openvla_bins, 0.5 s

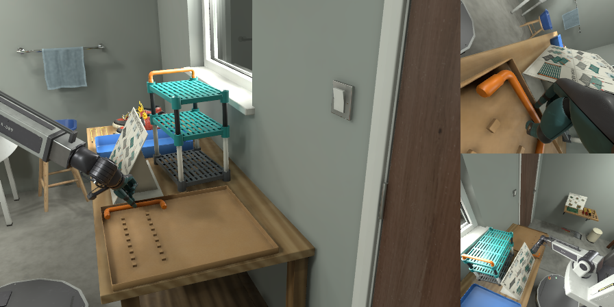R -353 174 1519, 49 74 47, -34 -33 88, 14, tips 15 25 122, 15 70 123, 6 37 87, -8 31 78, -18 32 70. Base. Camera 738, -2 -93 -36

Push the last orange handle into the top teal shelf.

130 131 132 126 127 129 38 128 128 128 128 128 128 128 128 128 128 128 128 128 128 128 128 128 128
